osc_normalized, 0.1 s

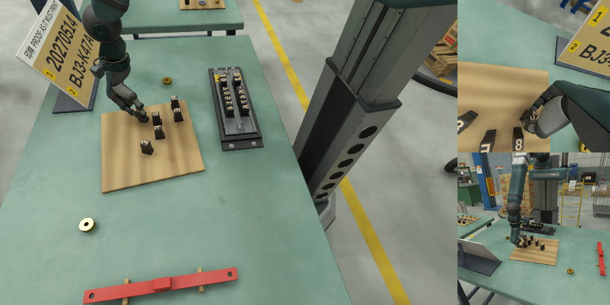R 604 -3 42, -48 37 -80, 63 -49 -60, 7, tips 15 31 123, 15 63 124, 7 43 65. Base. Camera 508 550 555, -18 -57 -80, -97 25 4

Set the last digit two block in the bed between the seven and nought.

[-0.004, -0.001, 0.076, 0.000, 0.000, -0.007, 1.00, 0.000, 0.000, 0.000, 0.000, 0.000, 0.000, 0.000, 0.003, -0.010, 0.000, 0.000, 0.000]
